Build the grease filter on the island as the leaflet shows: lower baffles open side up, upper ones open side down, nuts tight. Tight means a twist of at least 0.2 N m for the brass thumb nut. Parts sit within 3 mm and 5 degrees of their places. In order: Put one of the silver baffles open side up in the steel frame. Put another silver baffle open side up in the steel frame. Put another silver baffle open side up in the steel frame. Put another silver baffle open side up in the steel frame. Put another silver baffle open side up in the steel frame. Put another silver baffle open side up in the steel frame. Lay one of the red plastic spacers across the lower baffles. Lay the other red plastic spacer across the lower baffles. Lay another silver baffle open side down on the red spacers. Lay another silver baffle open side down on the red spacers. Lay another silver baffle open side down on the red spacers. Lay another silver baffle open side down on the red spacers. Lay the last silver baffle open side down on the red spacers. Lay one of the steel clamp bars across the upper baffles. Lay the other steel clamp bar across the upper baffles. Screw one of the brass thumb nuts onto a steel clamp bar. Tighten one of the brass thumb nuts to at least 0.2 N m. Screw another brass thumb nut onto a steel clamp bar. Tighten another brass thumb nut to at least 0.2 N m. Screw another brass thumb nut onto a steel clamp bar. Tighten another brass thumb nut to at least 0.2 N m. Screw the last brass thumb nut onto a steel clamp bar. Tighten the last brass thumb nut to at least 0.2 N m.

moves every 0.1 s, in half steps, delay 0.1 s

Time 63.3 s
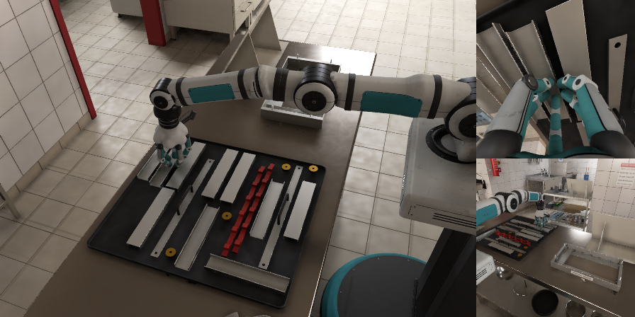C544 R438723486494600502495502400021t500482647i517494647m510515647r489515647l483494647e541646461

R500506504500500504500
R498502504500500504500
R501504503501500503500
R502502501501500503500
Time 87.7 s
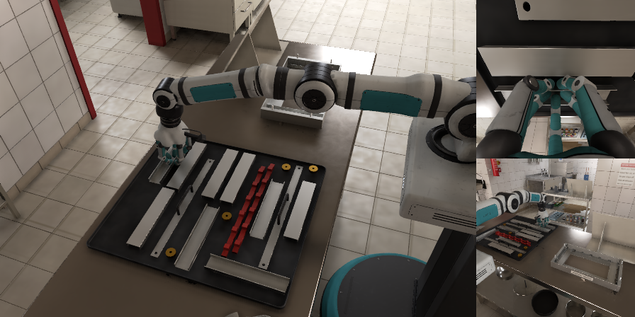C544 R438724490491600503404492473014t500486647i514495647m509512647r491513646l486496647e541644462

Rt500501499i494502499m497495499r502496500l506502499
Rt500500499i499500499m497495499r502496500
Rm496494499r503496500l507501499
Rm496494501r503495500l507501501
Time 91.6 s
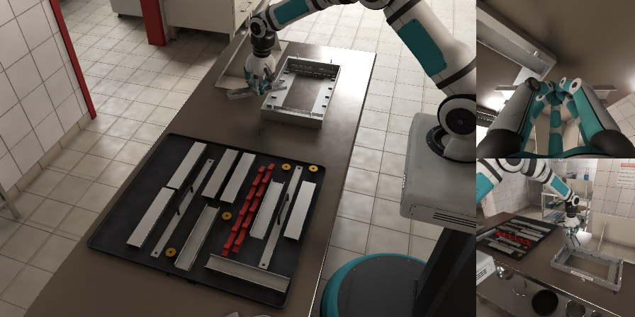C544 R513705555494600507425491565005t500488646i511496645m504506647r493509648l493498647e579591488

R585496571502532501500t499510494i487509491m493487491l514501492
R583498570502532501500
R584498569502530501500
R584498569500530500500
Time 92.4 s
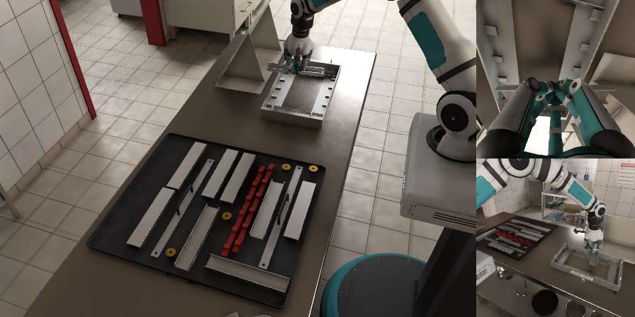C544 R548705586496599510462489592005t500488646i511496645m504507647r493509648l493498647e593593501

R556502543502522501500t499511493i487510490
R537504528502514501500t499511493
R523504517500508500500t499511494m493488492
R511502506t499510494
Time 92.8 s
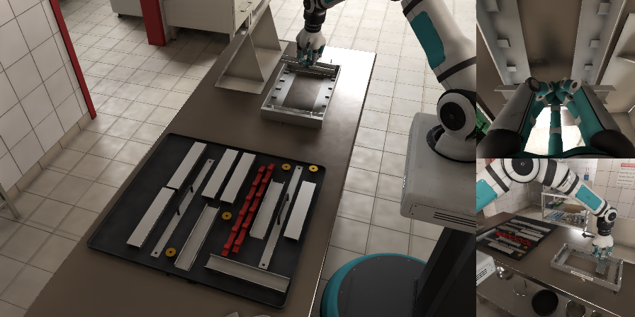C544 R556706593496599511473489596005t500489645i511496645m504507647r493509648l493498647e596595505

Rt499511494m494487492l513501493
R501496498503500499500t499511494
Rt499511494
Rt498511493
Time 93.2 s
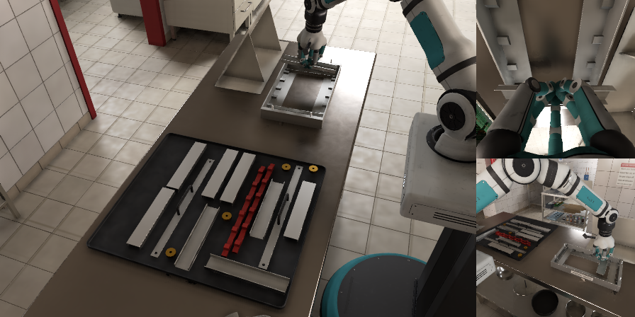C544 R557707594497599511474489596005t500489646i511496645m504507647r493509648l492498647e597596505

Rt498511493
Rt498511493
R500496496t498511494
R498496495t498511494
R498496495t498511494
R500498496t498511493
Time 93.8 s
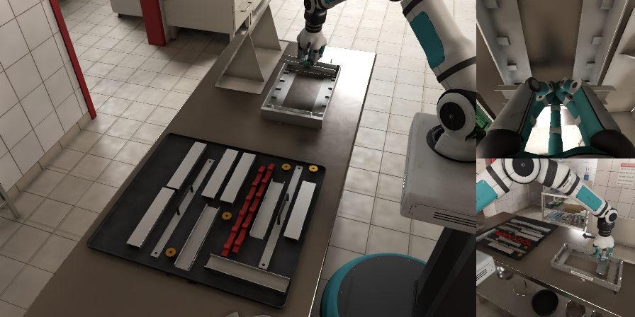C544 R557707594497599511474489596005t500489646i511496645m504507647r493509648l492498647e596596505

Rt498511493
Rt498511493i486510490
Rt498511493l512501493
Rt498511494 B499498501
Rt498511494 B499497502
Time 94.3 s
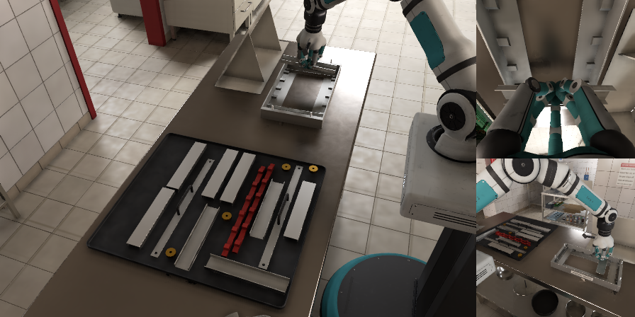C544 R557707594497599511474489596005t500489645i511496645m504507647r493509648l492498647e596596505

Rt498511494
Rt498511493
Rt498511493
Rt498511493m495487492
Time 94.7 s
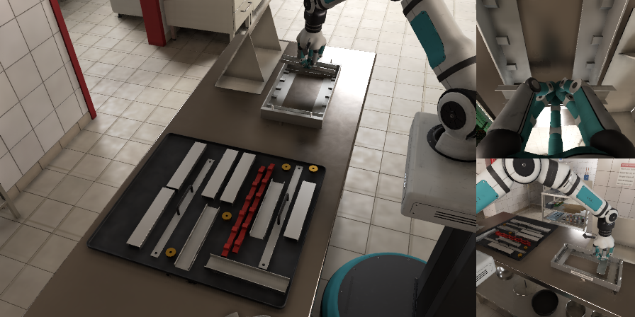C544 R557707594497599511473489596005t500489645i511496645m504507647r493509648l492499647e597596506

Rt498511493
Rt498511493
Rt498511493i486510489
Rt498511493
Rt498511494
Rt498511494
R501498498t498511494
R504508497t498511493
R504518497503500499500t498511493
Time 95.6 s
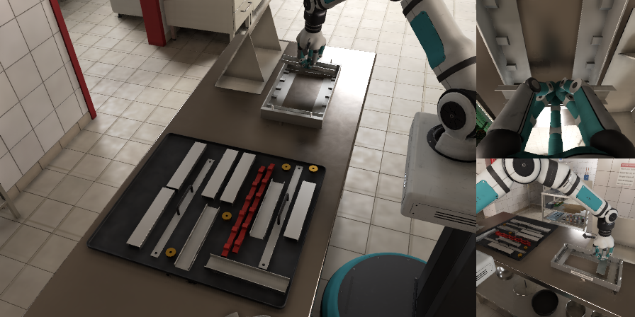C544 R557707594497599511473489596005t500489646i511496645m504507647r493509648l492498647e597596506

R505524498t498511493
R504522497504500500500t498511493
R504518497t498511493
R502514496t498511493
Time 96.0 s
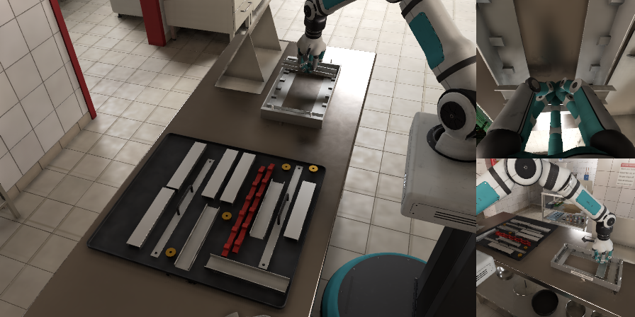C544 R558713594497599513473487595005t500489645i511496645m504507647r493509648l492499647e596597507

R506514497t498511494
R509514496t498511494
R507514495499500497500t498511494
R502514496498500495500t498511493
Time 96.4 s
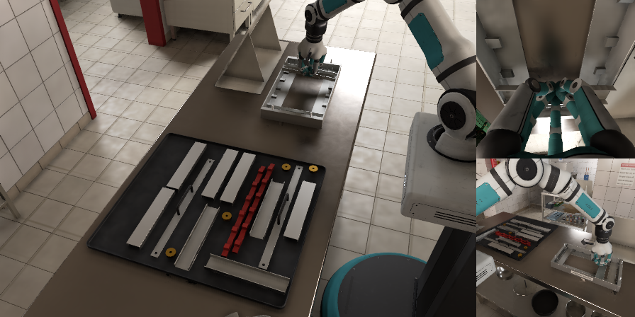C544 R558717594498599513473487595005t500489645i511497645m504507648r493510648l493499647e596599508

R499516497498500495500t498510493m495487492
R498516499498500495500t498510493
R498516499498498495500t498510494
R498514499t498510494
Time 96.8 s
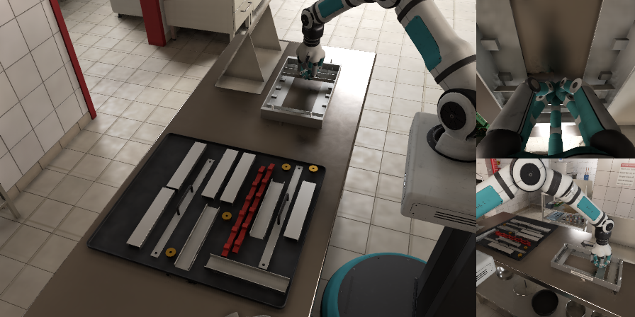C544 R558721594502599511472490595005t500489645i511497645m504507648r493510648l493499647e594603509

R499512497501500498500t498511494
R499508497t498511494
R500506496t498511494
R501504498500500500500t498511493
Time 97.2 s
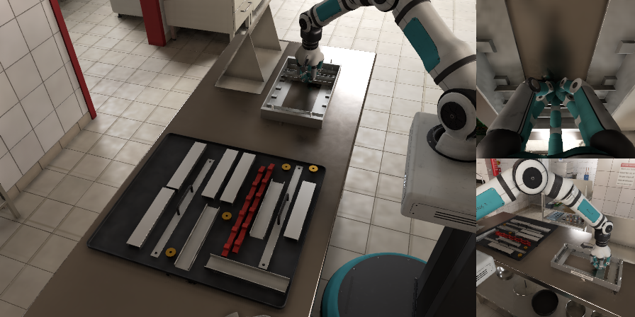C544 R558723594503599512472490595005t500489645i511497645m504507648r493510648l493499647e593604510

Rt498511493
Rt498511493
Rt498510494
Rt498510494
Rt499508495i489507492m496490494r509488491l509501495
Rt500503498i496503497m499497498r503496497l503500498
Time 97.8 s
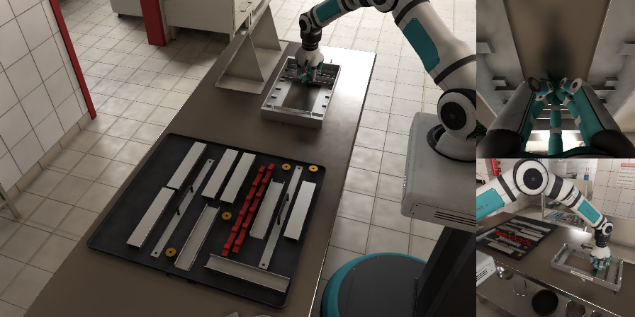C544 R558724594503599511472490595005t500489645i511497645m504507648r493510648l493499647e593605510

Rt500499500i501500500m500501500r499500500l499500500
Rm501501500
Ri501500500r500500499
Rt500500499m501500500l500499500
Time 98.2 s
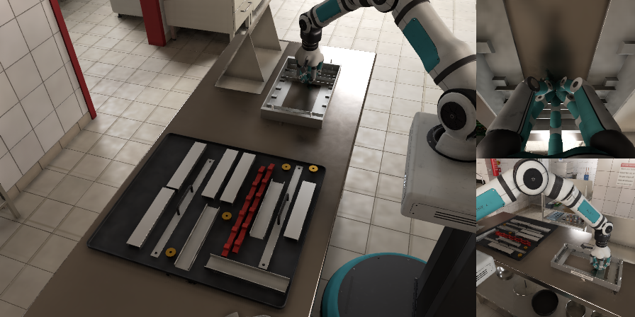C544 R558724594503599511472490595009t500487646i512496646m504509648r491512649l491499648e593605510

Rt500497500i503500500m502502500r500501499l498499500
Rt500494500i506499500m504504499r498503499l493497499
Rt500493500i508498500m506506499r498502498l490495498
Rt500496501i505499501m506506499
Rt500499501i501499501m504503500l496498500
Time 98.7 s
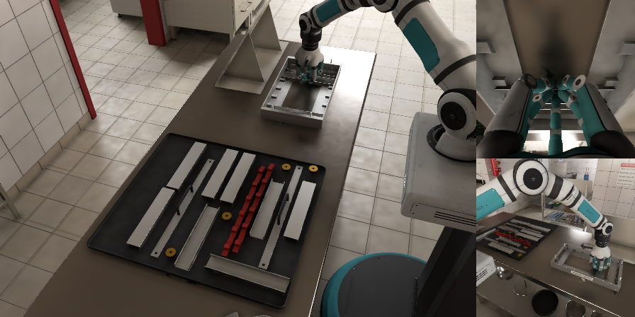C544 R558724594503599511472490595019t500480646i518494646m508513647r490514647l484496646e593605510

R502490496t500502501i498500501m501501500l500500501
R502478496
R501460498i498501500
R501446498
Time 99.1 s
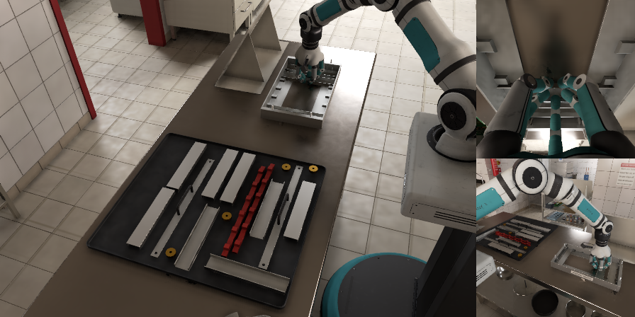C544 R558721594503599511472490595021t500481647i518494647m511515647r489515647l482495647e594603509

R500440496
R498444490
R494456477498502499500r501500500
R487472460
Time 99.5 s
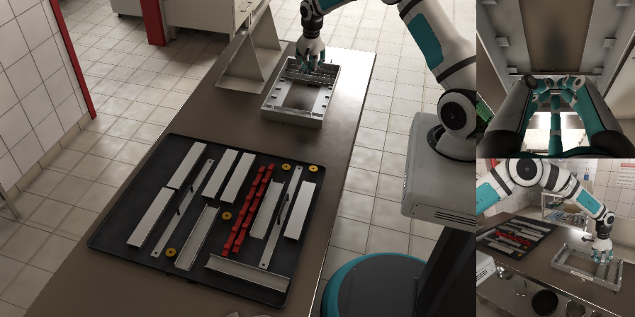C544 R558709593503599512472490596021t500482647i517495647m510515647r489515647l483495647e595596505

R480486440498504499500
R475494422498506499500
R471498408498506499500
R467498399498506499500
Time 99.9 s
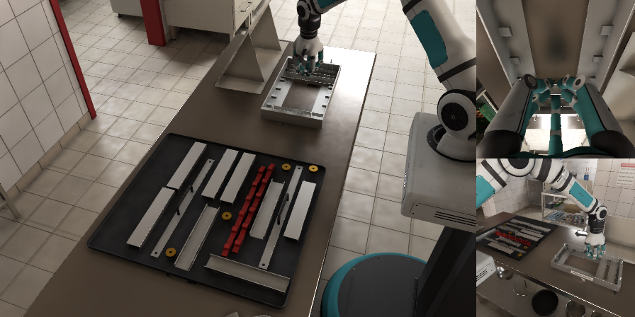C544 R553707579504599510475491597021t500482647i517495647m510515647r490515647l483495647e593588497

R466498397496506498500
R466498397496506498500
R465498398497506501500
R467498399497506501500
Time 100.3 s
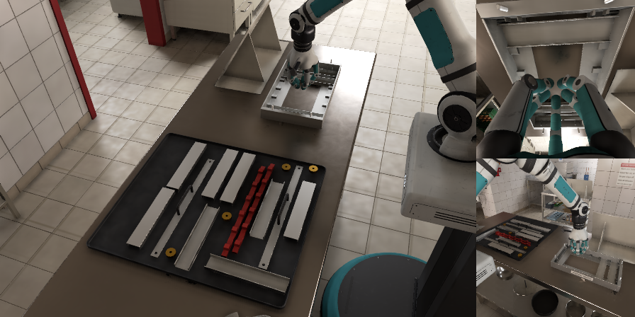C544 R545707557506599509480493598021t500482647i517495647m510515647r490515647l483495647e591581486

R468498397496506500500
R466498397496506498500
R466498397496506498500
R467498399496506500500
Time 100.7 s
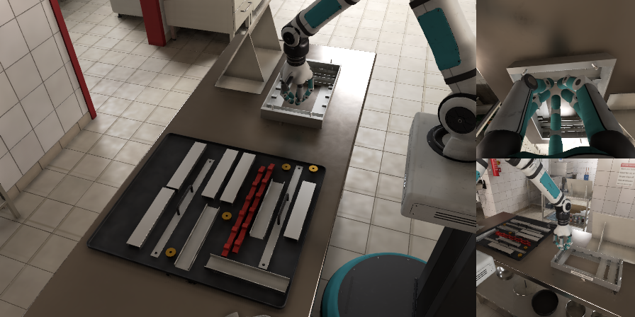C544 R539707537507600507484494598021t500482647i517495647m510515647r490515647l483495647e589577479

R469498400496506500500
R468498397496506500500
R466498397496506500500
R467498399496508500500
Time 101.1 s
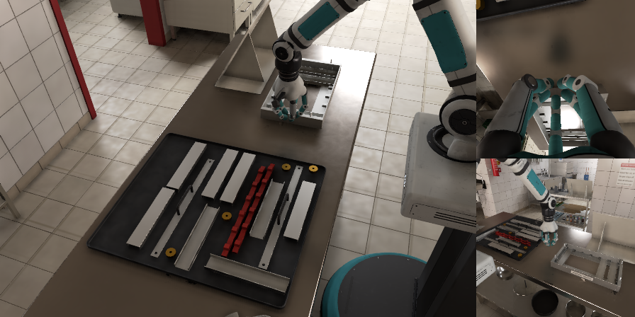C544 R531707515508600505488496599020t500482647i517495647m510515647r490515647l483495647e587574469

R469500400
R467498399497506501500
R467498399496508500500
R467498399496508500500
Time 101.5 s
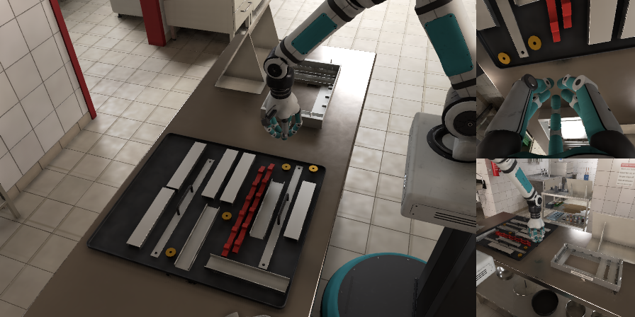C544 R523707490508600502494498600020t500482647i517495647m510515647r490515647l483495647e584572459

R466500401496506500500
R466500401496506500500
R468498402496506500500
R469500400497506501500
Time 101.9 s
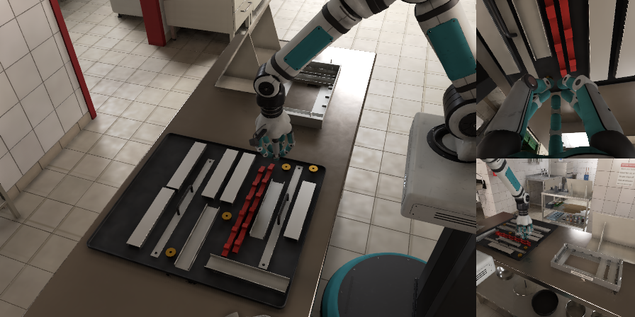C544 R515707468509600500499500600020t500482647i517495647m510515647r490515647l483495647e580573451

R470506403497506501500
R470514406496506500500
R475522419496504500500
R479526437497504501500
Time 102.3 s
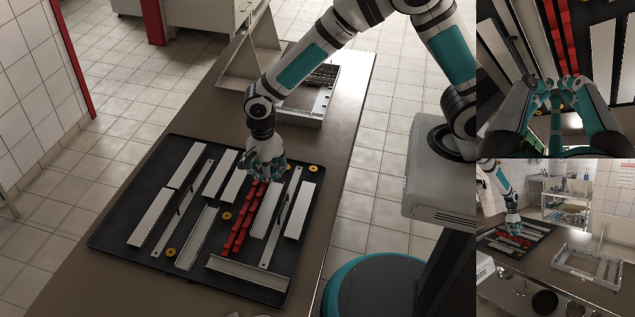C544 R509709450509600498503502600020t500482647i517495647m510515647r490515647l483495647e576575445

R486518457
R493508474497502501500
R498502490
hold
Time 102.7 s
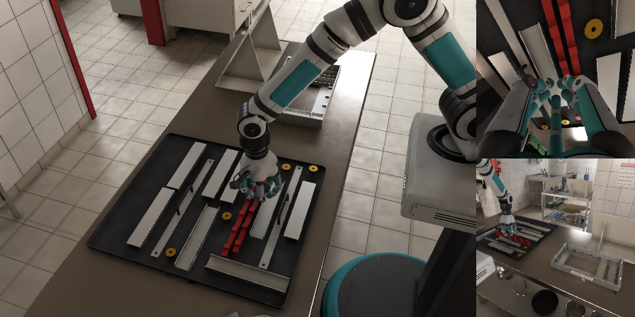C544 R506713439509600497505503600020t500482647i517495647m510515647r490515647l483495647e572578441

hold
hold
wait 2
R504498502
R504498505
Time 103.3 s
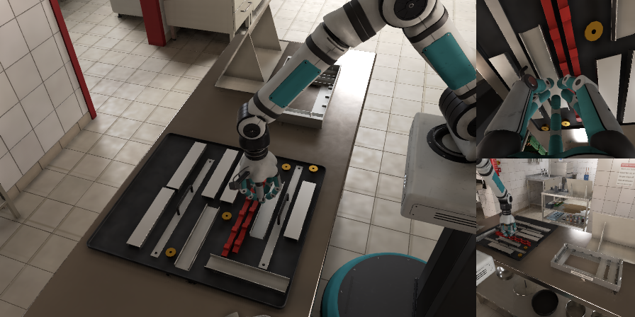C544 R506713439509600496505503600020t500482647i517495647m510515647r490515647l483495647e572578441

hold
hold
hold
R504514500
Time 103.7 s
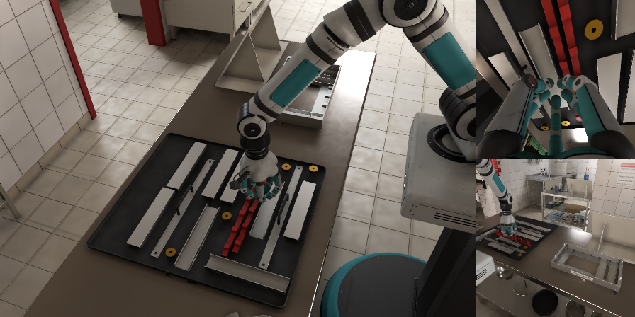C544 R506713439509600496505503600020t500482647i517495647m510515647r490515647l483495647e572578441

R506530501
R504532500
R504524502
R502518501
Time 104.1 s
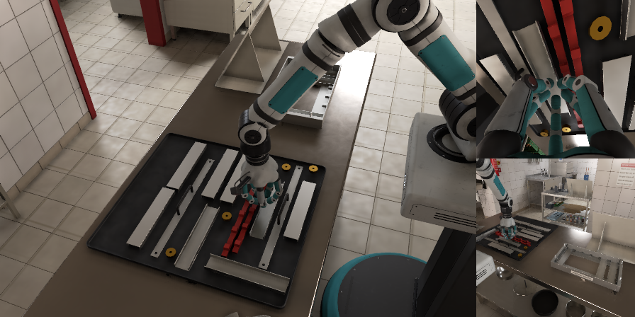C544 R506719439509600496505503600020t500482647i517495647m510515647r490515647l483495647e569580441

R504516502
R502510501
R503506499
R507502499
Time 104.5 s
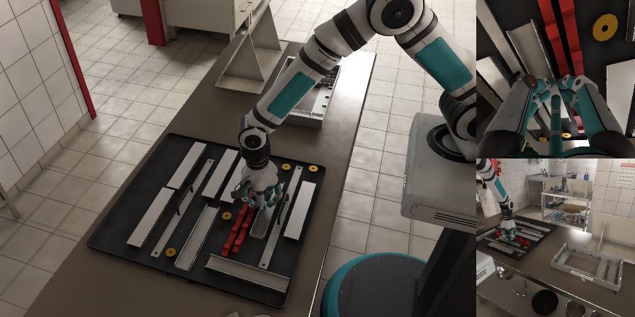C544 R506723439509600496505503600020t500482647i517495647m510515647r490515647l483495647e567582441

R512500499
R513500498
R511502497
R510506498
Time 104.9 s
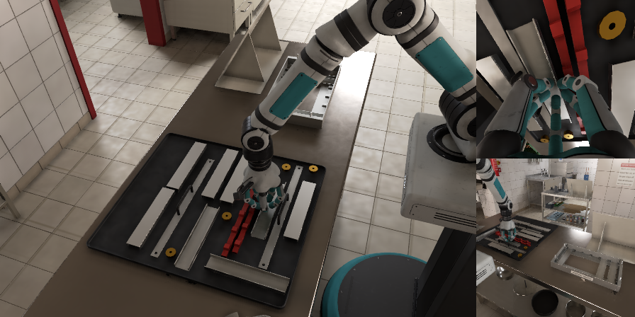C544 R508723438509600496505503600021t500482647i517495647m510515647r490515647l483495647e567582441

R507506499
R504504500
hold
Ri501499500
Rt500502500i499499500m499499500r501498500l502500500
Rt500505500i496500500m497497500r503496500l505501500
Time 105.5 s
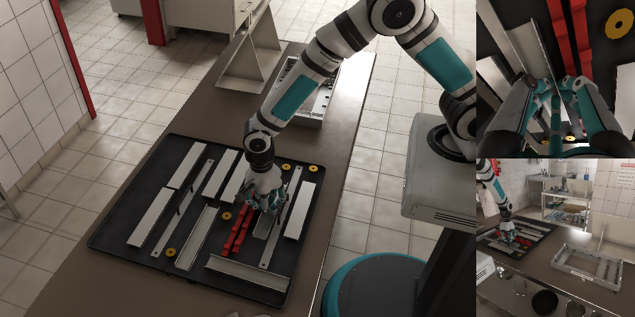C544 R509724438509600496505503600019t500482647i516496646m510514646r490515647l483495647e567582440

Rt500505500r503496500
Rt500505500i496501501m497497501r503495500l505502500
Rt500505500i501499500m500501500r503495500l505502500
Rt500506500r504495500l505502500
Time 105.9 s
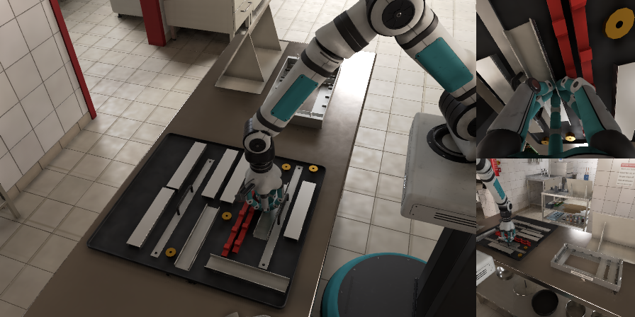C544 R509724438509600496505503600011t500487647i514496647m509512647r492511647l488496647e567582440

Rt500506499m500501499r504495499l506502499
Rt500507499r505493501l508503501
Rt500505497i495501498m497496498r505493498l508502498
Rt500508495i489503495m493491495r507490492l512503492
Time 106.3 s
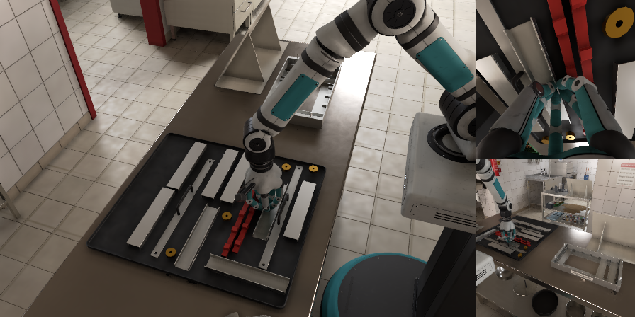C544 R509724438509600497505503600007t500490649i515495647m509513647r495508650l490497651e567582440

Rt500512491i484505491m490487491r509486486l517506485
Rt500512492m490487491r509486487l517506486
hold
Rm491489492
hold
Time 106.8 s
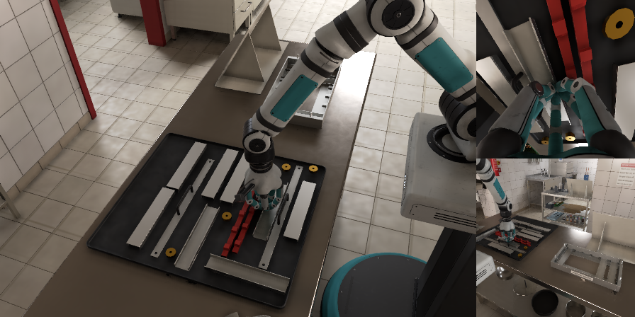C544 R509724438509600496505503600003t500492646i512497645m508509645r495507647l491498647e567582440

hold
R504490500r509487489
R504478500
R502460501t500507496i492502496m494493495r507490493l512503493
R501444503
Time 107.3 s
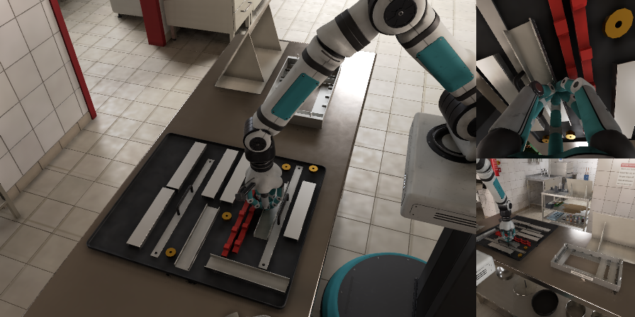C544 R509722438509600496505503600003t500492646i512497645m508510645r495507647l491498647e570580440

R504434509500498500500t500508496i491502495r507490493l513504492
R509434518500494500500t500509495i489503494m492491494r508488491l515504491
R515448537500488500500t500510494i487503493m491490493r509487490l516505490
R520466558501482498500t500511493i487503492m491489492r509486489l517505489
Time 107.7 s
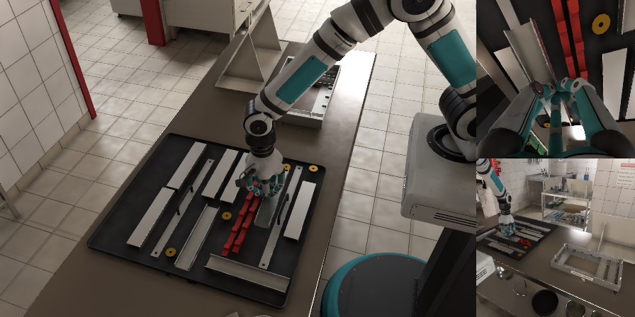C544 R510708441508600497502503600004t500492646i512497645m508510646r495507647l490497647e578574442

R526482579501476498500
R530492594503470499500
R534498603503468499500t500510494
R536498604502466501500
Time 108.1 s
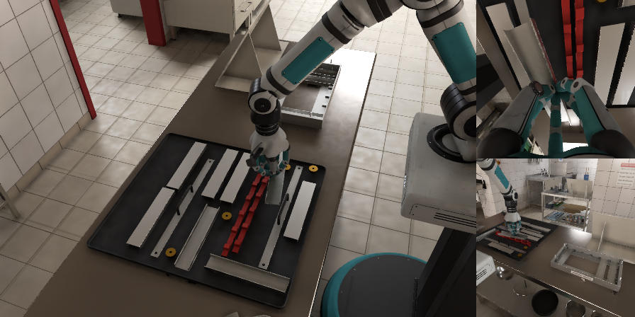C544 R515705459510600499482502598003t500492646i512497645m508509646r495507647l490497647e582572449

R535496606502466501500
R536498604503466499500
R537498607503466499500
R537498607503466499500
